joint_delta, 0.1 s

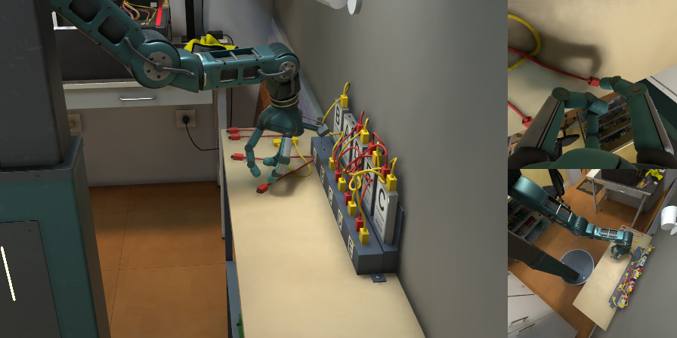R joints 72 36 52 8 -75 150, 207 -442 36, -30 30 -91, -67 62 42, 23, tips 0 15 119, 19 11 152, -19 11 152. Torso joints 720. Base. Camera -957 -283 688, 87 -10 -48, -11 -99 0

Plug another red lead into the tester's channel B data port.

R501503463502532493499t500500500i500500500m500501500 B500500500
